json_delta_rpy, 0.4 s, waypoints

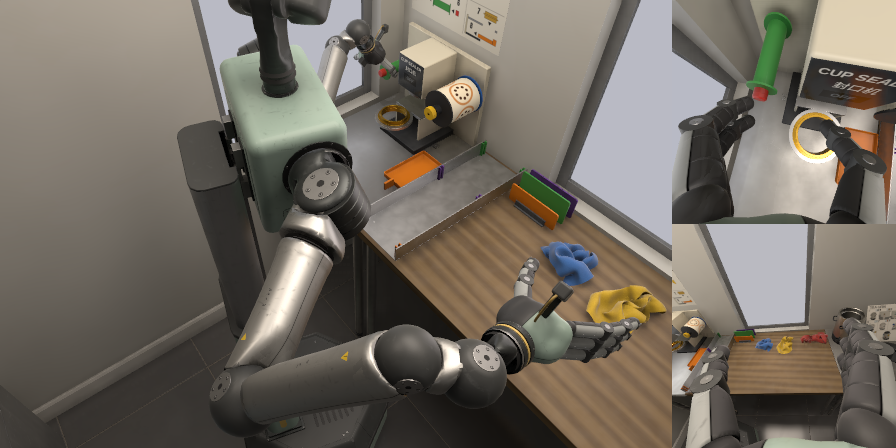R 322 -551 673, 90 32 -29, 33 -94 -3, 126, tips 0 -75 145, 23 74 147, 0 74 147, -23 74 147. L 531 650 292, 49 32 -81, 43 -90 -10, 76, tips 0 52 145, 23 -42 147, 0 -42 147, -23 -102 129. Base. Camera -100 -846 1317, 18 64 -75, 95 -32 -4

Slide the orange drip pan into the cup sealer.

{"right": {"position": {"x": -0.7, "y": -1.1, "z": -0.2}, "rotation": {"roll": 0.0, "pitch": -0.1, "yaw": 0.0}}, "left": {"position": {"x": 9.0, "y": -66.5, "z": -50.0}, "rotation": {"roll": -0.8, "pitch": -0.8, "yaw": 3.1}, "grip": 0.36, "thumb": {"thumb_x": 0.0, "thumb_y": -13.9, "thumb_z": 0.2}, "index": {"index_x": 0.0, "index_y": 18.9, "index_z": 0.1}, "middle": {"middle_x": 0.0, "middle_y": 19.2, "middle_z": 0.1}, "ring": {"ring_x": 0.0, "ring_y": -0.1, "ring_z": -0.1}}, "base": {"forward": 0.9, "left": 0.3, "turn_left": -0.1}}
